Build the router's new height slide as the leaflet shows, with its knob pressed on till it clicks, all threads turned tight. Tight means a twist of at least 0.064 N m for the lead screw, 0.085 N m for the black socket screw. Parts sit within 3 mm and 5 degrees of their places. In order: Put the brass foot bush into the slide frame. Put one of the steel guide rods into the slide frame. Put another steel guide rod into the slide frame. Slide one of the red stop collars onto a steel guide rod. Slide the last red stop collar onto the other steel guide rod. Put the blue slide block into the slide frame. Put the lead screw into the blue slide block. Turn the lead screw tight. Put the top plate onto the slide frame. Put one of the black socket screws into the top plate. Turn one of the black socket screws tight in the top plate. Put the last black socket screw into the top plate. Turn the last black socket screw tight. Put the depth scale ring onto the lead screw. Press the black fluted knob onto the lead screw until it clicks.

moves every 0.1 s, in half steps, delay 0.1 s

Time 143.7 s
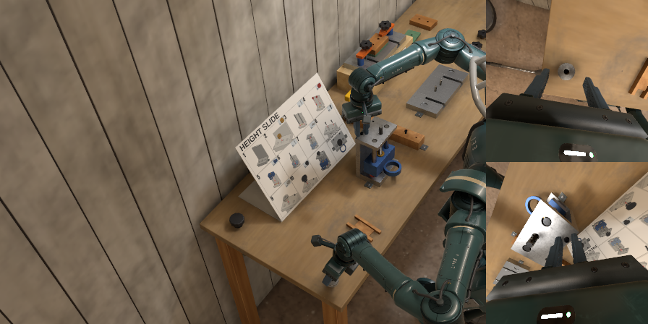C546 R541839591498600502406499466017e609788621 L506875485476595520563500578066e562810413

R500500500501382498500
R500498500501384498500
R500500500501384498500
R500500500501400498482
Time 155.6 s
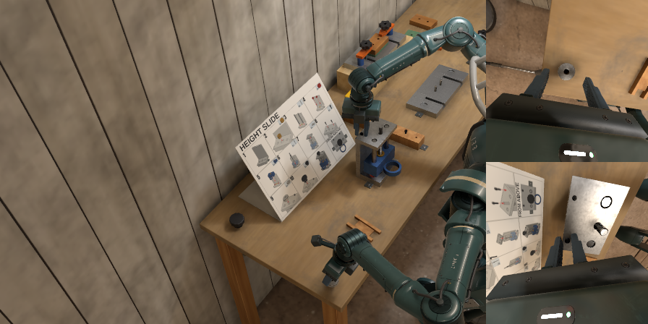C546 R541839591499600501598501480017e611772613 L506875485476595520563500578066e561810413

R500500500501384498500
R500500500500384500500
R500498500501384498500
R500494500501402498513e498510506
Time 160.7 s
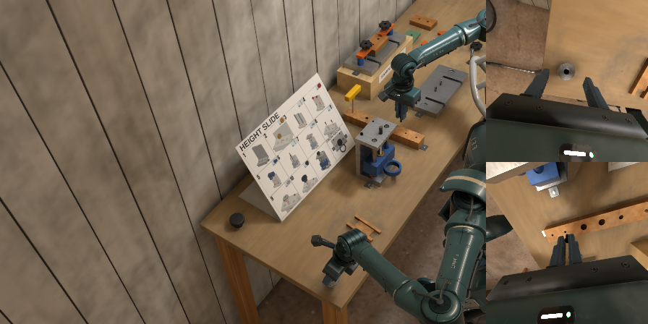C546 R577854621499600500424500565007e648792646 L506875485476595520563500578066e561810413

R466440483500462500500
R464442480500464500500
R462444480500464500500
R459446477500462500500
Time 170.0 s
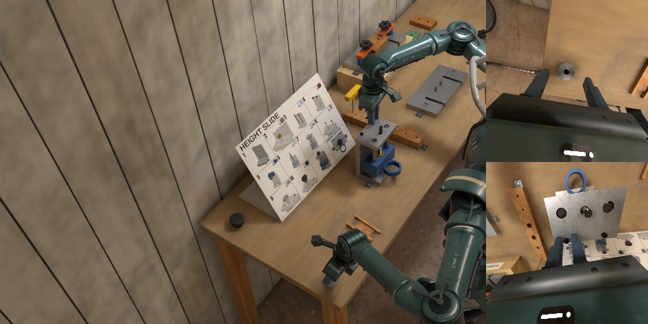C546 R552839604500600500453500412017e621791633 L506875485476595520563500578066e561810413

R500500500500402500483
R500502500500478500500
R500500500500560500500e499486496
R501500496501606498500
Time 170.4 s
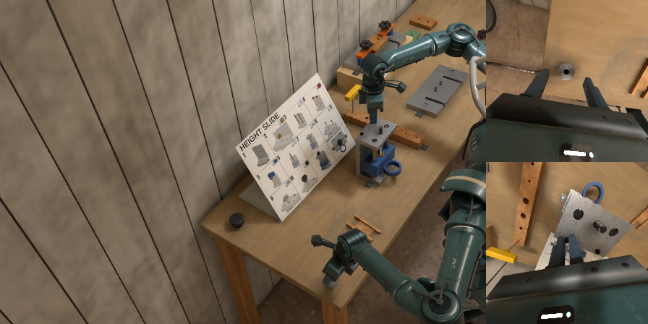C546 R552839604499600500490500400009e620792633 L506874485476595520563500578066e561810413

R501500498500618500500
R501500496500618500500
R501500496502618501500
R499502496500618500500
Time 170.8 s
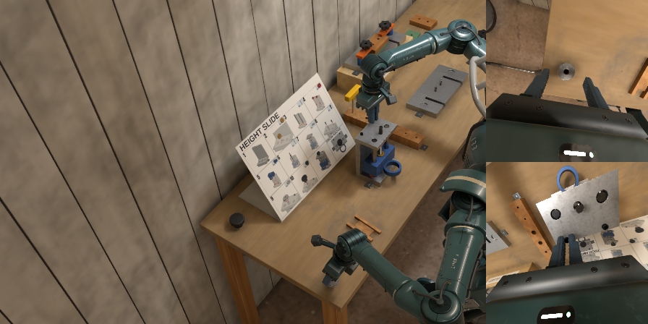C546 R552839604500600500420500440008e621789632 L506874485476595520563500578066e562810413

R499502496500616500500
R499502496500616500500e502480494
R499502496500616500500
R499502497500616500500
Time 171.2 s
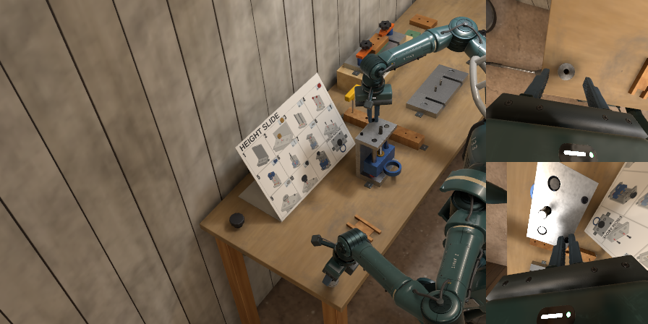C546 R552839604500600500402500519008e621786632 L506874485476595520563500578066e562810413

R499502497502618501500
R499502497502616501500
R499502497502616501500e503478490
R499502497501616503500
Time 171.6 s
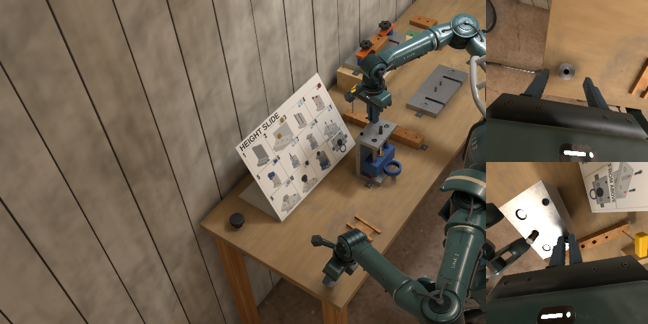C546 R552839604500600500448500585008e621783630 L506875485476595520563500578066e561810413

R499502497502618501500
R499502497500616500500
R499502497502616501500
R498502499502616501500e502474486
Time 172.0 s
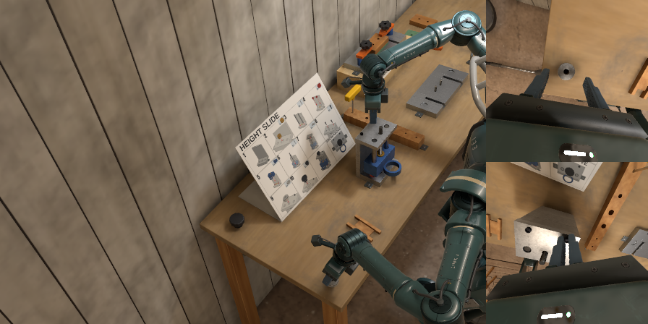C546 R552839604500600500518500598008e622779629 L506874485476595520563500578066e561810413

R500502500502616501500
R500502500502618501500
R500502500502618501500
R500502500502616501500
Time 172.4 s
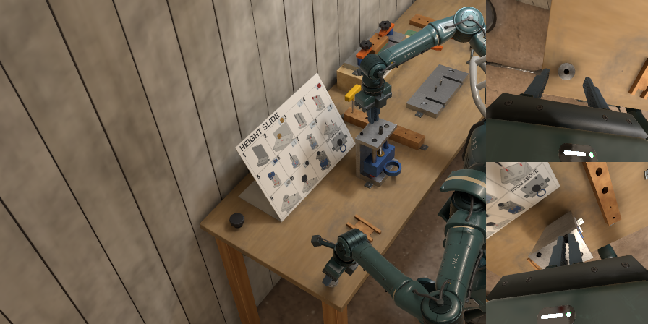C546 R552839604500600500590500543008e622774626 L506874485476595520563500578066e561810413

R500502500502616501500
R500502500502616501500e499472477
R500502500502616501500
R500502500502616501500
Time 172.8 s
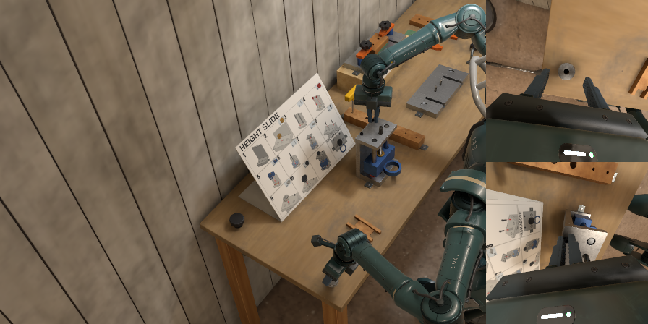C546 R552839604500600500593500462008e622769622 L506875485476595520563500578066e561810413

R502502501500610500500
R502502501500572500500
hold
hold
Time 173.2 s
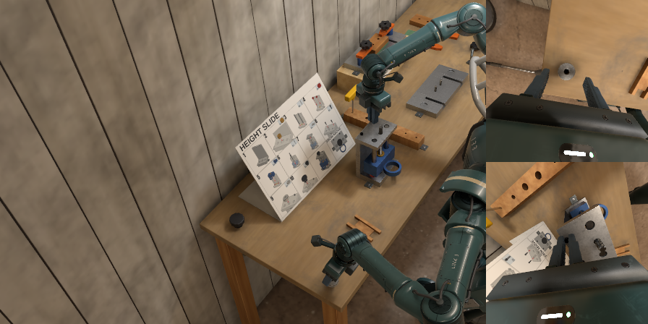C546 R552839604499600500553500415008e623764618 L506875485476595520563500578066e561810413

hold
R500500500500500500500
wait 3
R502502501501452498510
R502502501501406498509
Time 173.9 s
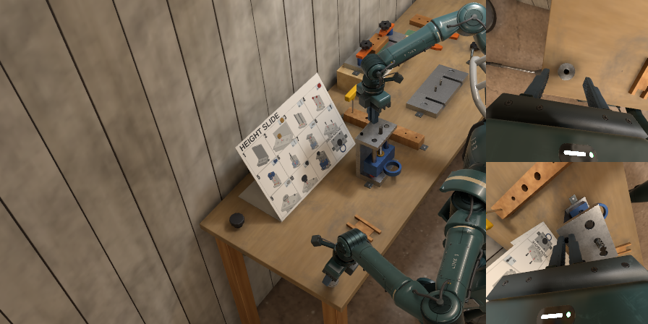C546 R552839604500600500554500416008e622764618 L506875485476595520563500578066e562810413

R500502500498384499500
R500500500498384499500
R500500500498384499500
R500500500498382499500
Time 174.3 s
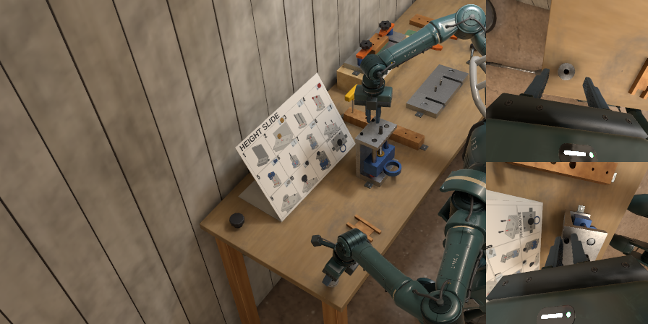C546 R552839604500600500598500482017e622770623 L506874485476595520563500578066e562810413

R500500500498384499500
R498500499500384500500e500518513
R498498499499384502500
R500500500498382499500
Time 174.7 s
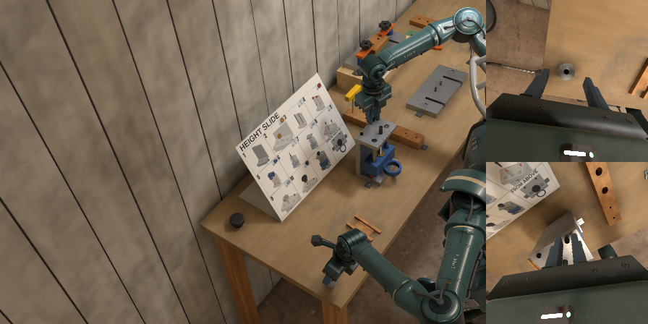C546 R552839604500600501579500561017e622775626 L506874485476595520563500578066e562810413

R500500500498384499500
R500500500498384499500
R500500500500384500500e500516508
R500500500500382500500
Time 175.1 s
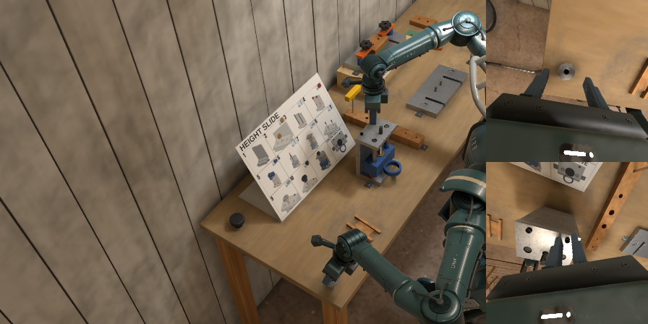C546 R552839604500600500508500600017e622780629 L506875485476595520563500578066e561810413

R499500497498382499500
R501500498498384499500
R500500500498384499500
R500500500500384500500e499512504
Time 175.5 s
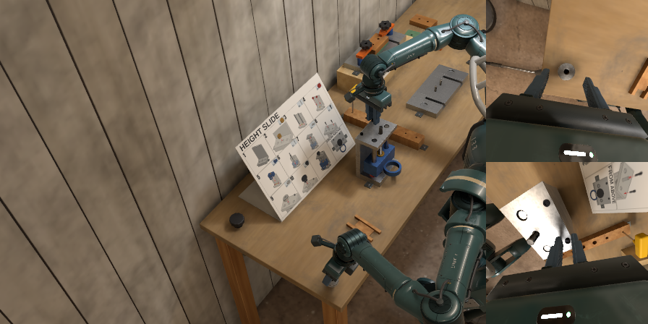C546 R552839604500600500432500573017e621784631 L506875485476595520563500578066e561810413

R500500500500384500500
R500500500498384499500
R500500500498382499500
R500500500498382499500
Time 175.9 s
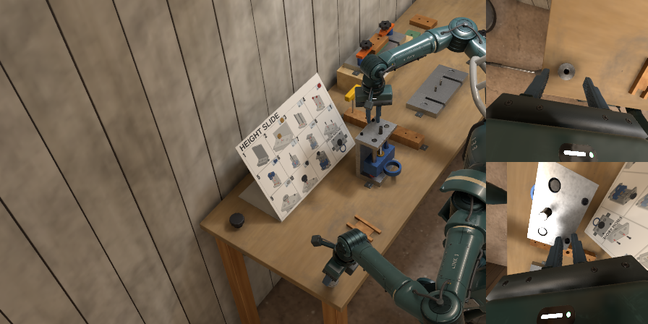C546 R552839604500600500400500498017e621787632 L506875485476595520563500578066e561810413

R500500500500384500500e497510501
R500500500500384500500
R498498499500384500500
R500500500498384499500
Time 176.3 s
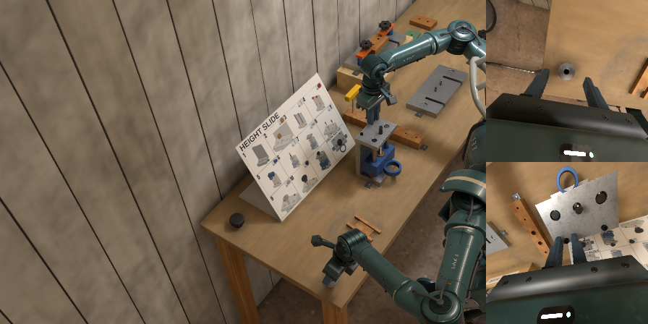C546 R552839604500600500427500432017e621790632 L506875485476595520563500578066e562810413

R500500500498384499500
R500500500500398500483
R500500500502476501500e497494497
R500500500501560498500
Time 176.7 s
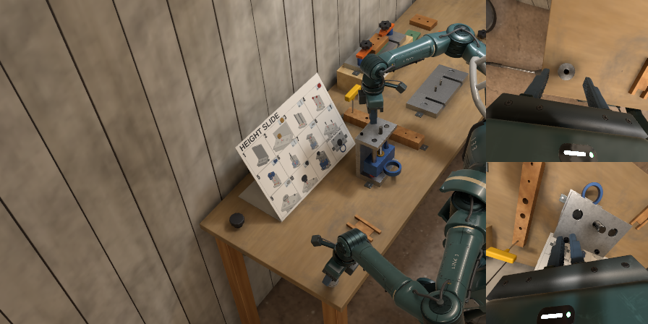C546 R552839604500600500502500400009e620793633 L506874485476595520563500578066e562810413

R501500498500608500500
R501500498500616500500
R501500498502618501500
R501500498502616501500
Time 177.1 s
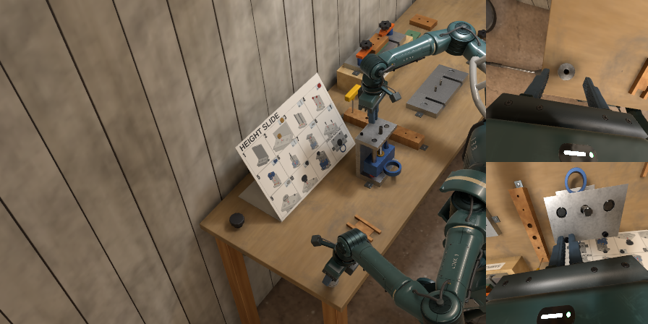C546 R552839604500600500434500425008e621791633 L506875485476595520563500578066e562810413

R499502496500616500500e503484497
R499502496500616500500
R499502497500616500500
R499502497500616500500
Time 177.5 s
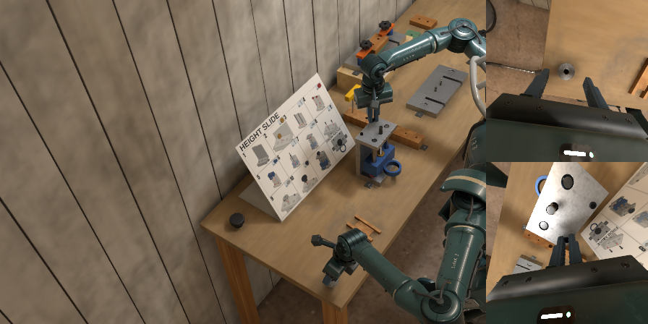C546 R552839604500600501400500498008e621788632 L506874485476595520563500578066e561810413

R499502497502616501500e504478493
R499502497502616501500
R499502497502618501500
R499502497501618503500
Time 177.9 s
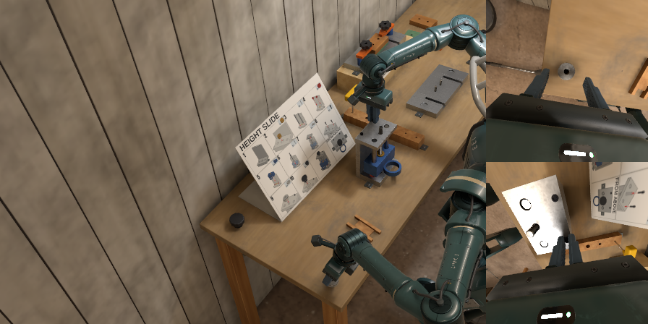C546 R552839604501600501424500565008e621784631 L506875485476595520563500578066e561810413

R499502497501616503500
R499502497502616501500
R499502497500616500500e502476488
R499502497502618501500
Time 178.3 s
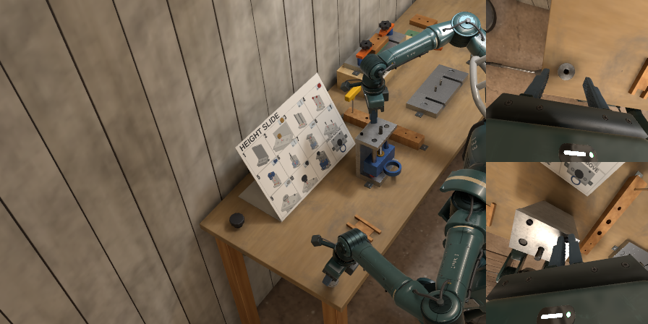C546 R552839604500600500508500600008e622781629 L506874485476595520563500578066e561810413

R500502500502616501500
R500502500502616501500
R500502500502616501500
R500502500502618501500
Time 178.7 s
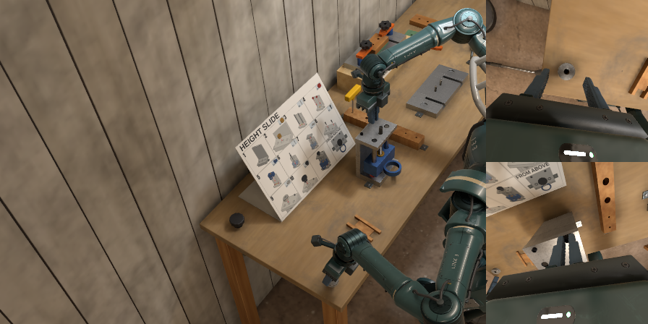C546 R552839604500600500579500561008e622776627 L506874485476595520563500578066e562810413

R500502500502616501500
R500502500502616501500e500472481
R500502500502616501500
R500502500502618501500
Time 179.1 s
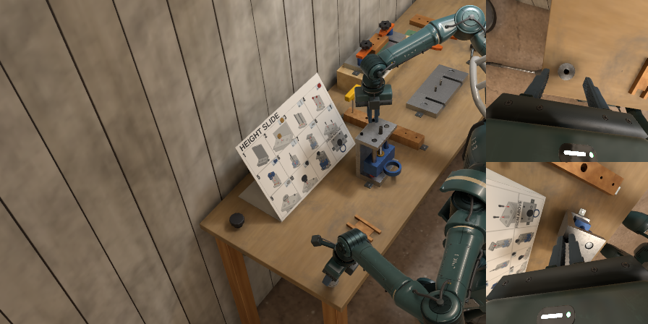C546 R552839604500600500600500493008e622771624 L506874485476595520563500578066e562810413

R502502501500618500500
R502502501500608500500
R502502501500570500500
R502502501500528500500
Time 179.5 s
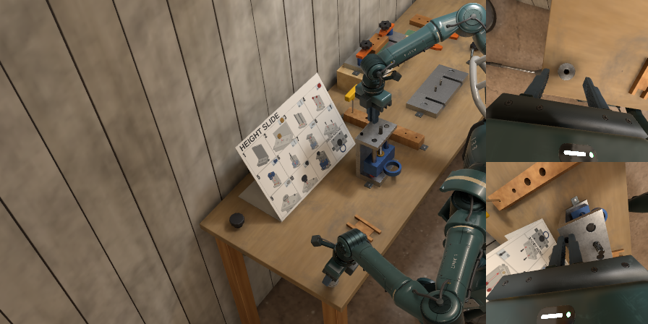C546 R552839604500600500563500422008e622766620 L506875485476595520563500578066e561810413

hold
hold
R500500500500500500500
hold
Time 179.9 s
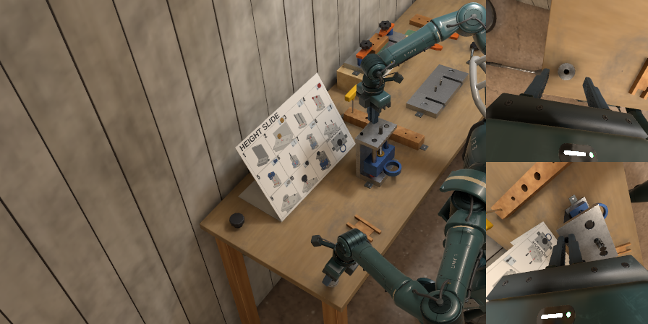C546 R552839604500600500552500415008e623765619 L506875485476595520563500578066e561810413

hold
hold
R502502501501452498510
R502502501501404498509
R500500500498384499500
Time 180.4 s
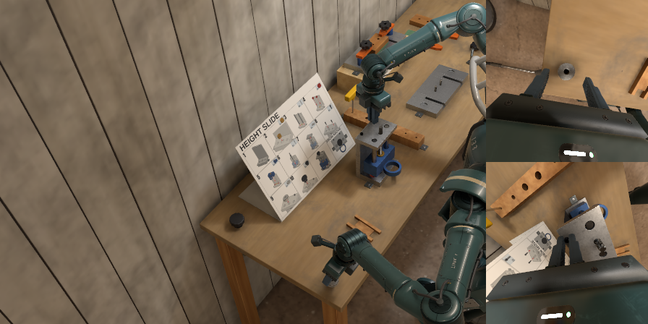C546 R552839604500600500561500421014e622766620 L506875485476595520563500578066e561810413

R498500499498384499500
R500500500498382499500
R500500500498384499500
R500500500498384499500
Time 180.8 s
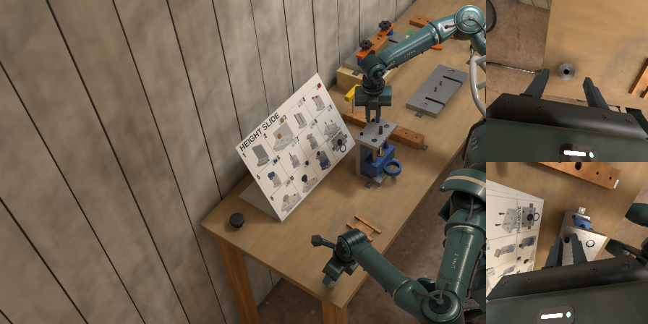C546 R552839604500600500600500492017e622772624 L506875485476595520563500578066e561810413

R500500500500384500500e500518513
R500500500499384502500
R499500497498382499500
R498500499498382499500
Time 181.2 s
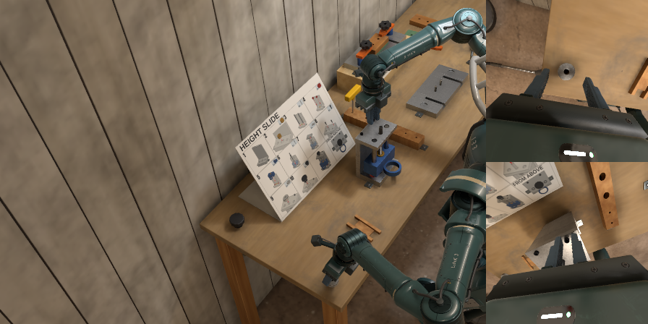C546 R552839604500600501573500569017e622776628 L506874485476595520563500578066e561809413

R500500500498384499500
R502500501498384499500e500514506
R500500500500384500500
R498498499500384500500
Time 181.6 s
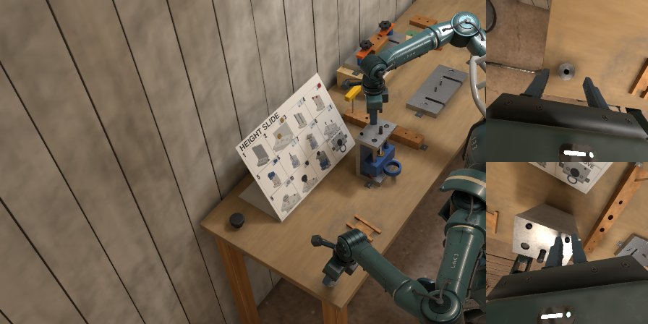C546 R552839604500600500497500600017e622781630 L506875485476595520563500578066e561810413

R501500498498382499500
R500500500498384499500
R500500500498384499500
R500500500498384499500
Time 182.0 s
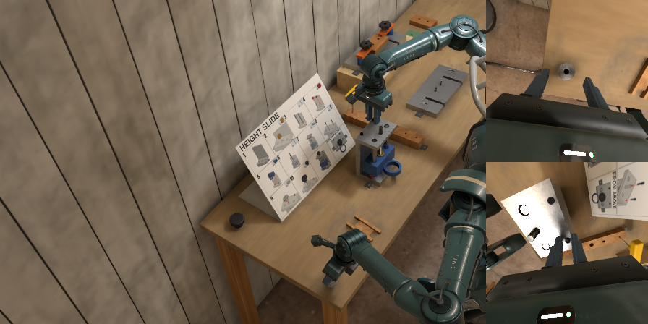C546 R552839604500600500424500565017e621785631 L506874485476595520563500578066e561810413

R500500500500382500500e499510504
R500500500500384500500
R500500500500382500500
R500500500498384499500
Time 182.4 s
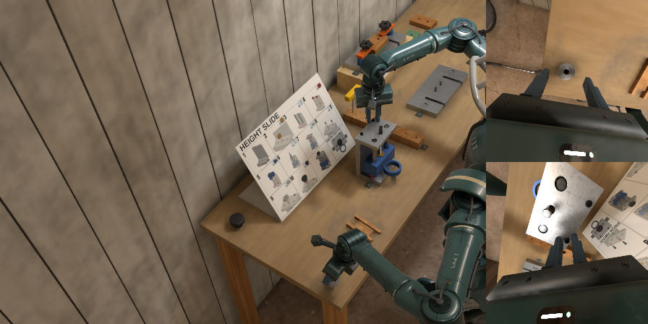C546 R552839604500600501401500488017e621788632 L506874485476595520563500578066e561809413

R500500500498384499500
R500500500498384499500
R500500500500382500500e496504499
R500500500500382500500
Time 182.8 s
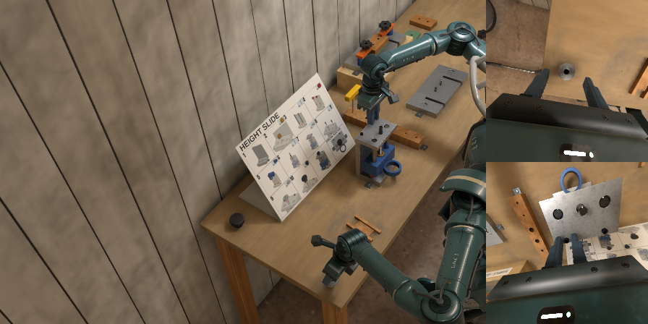C546 R552839604500600500434500425017e620791633 L506875485476595520563500578066e561809413

R499498497500398500482
R500500500500476500500
R500500500500562500500
R501500498500606500500
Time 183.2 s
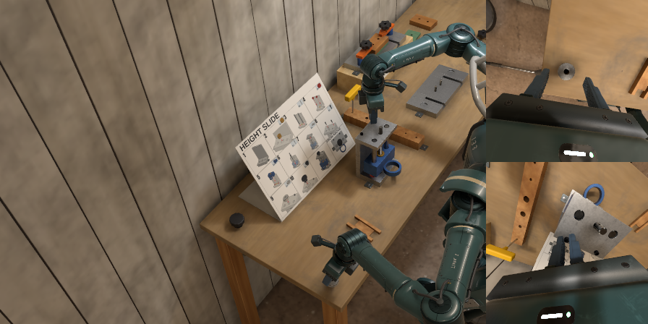C546 R552839604500600500497500400009e620792633 L506874485476595520563500578066e561810413

R501500498500616500500
R501500498500618500500
R501500496500618500500e501484496
R499500496502618501500
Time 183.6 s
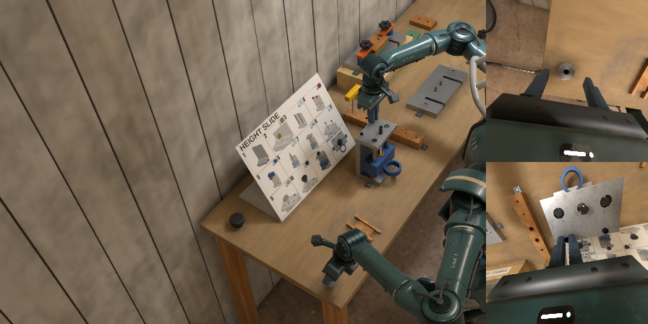C546 R552839604500600500427500431008e621791633 L506875485476595520563500578066e561810413

R499500496502618501500
R499502496500616500500
R499502496500618500500e502482494
R499502497500618500500
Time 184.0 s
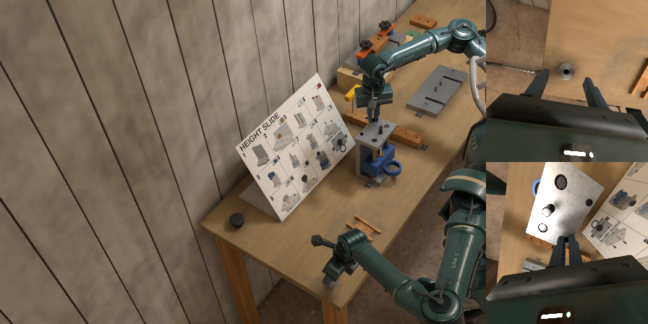C546 R552839604500600501400500508008e621788632 L506874485476595520563500578066e561810413

R499502497499616502500
R499502497501616503500
R499502497502616501500e504480493
R499502497500616500500
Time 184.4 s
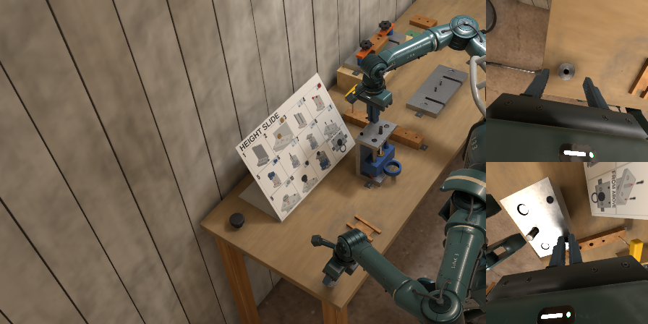C546 R552839604500600500440500580008e622784631 L506874485476595520563500578066e561810413

R499502497500616500500
R499502497502616501500
R499502497502618501500e502476488
R499502497502618501500
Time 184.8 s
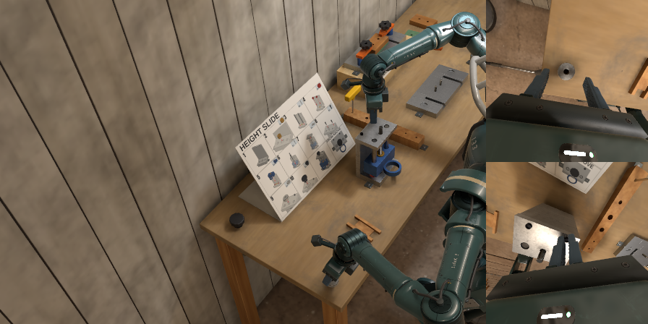C546 R552839604500600500518500598008e622780629 L506874485476595520563500578066e561810413

R500502500502616501500
R500502500502614501500
R500502500502616501500
R500502500502618501500e501472484
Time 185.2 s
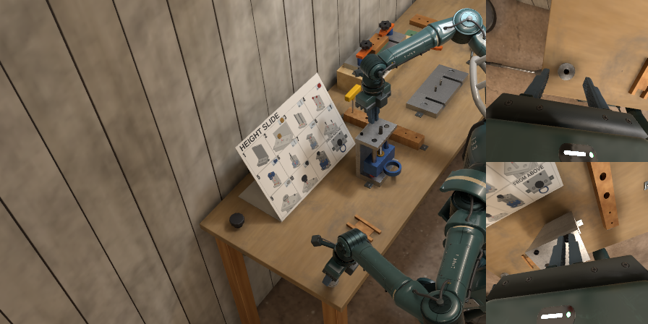C546 R552839604500600500585500553008e622776627 L506875485476595520563500578066e561810413

R500502500502618501500
R500502500502618501500
R500502500500616500500
R500502500500616500500
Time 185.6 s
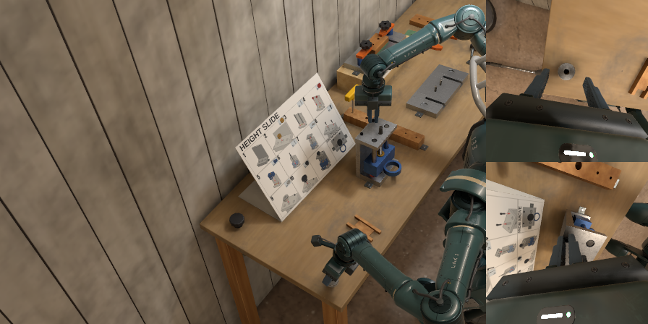C546 R552839604500600500596500471008e622770624 L506874485476595520563500578066e561809413

R502502501502608501500
R502502501502570501500
R502502501500528500500
hold
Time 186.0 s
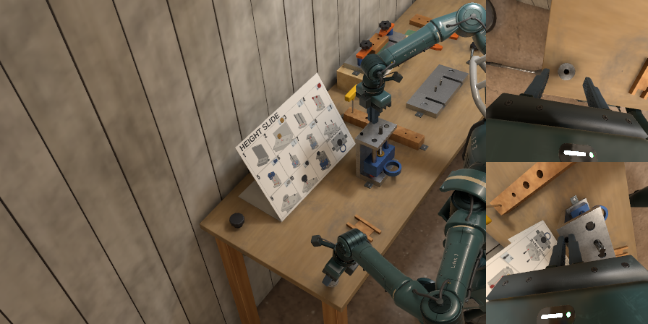C546 R552839604499600500557501418008e623766620 L506875485476595520563500578066e561809413

hold
R502502501501452498510
R502502501499406497500
R500500500498384499500e498524518
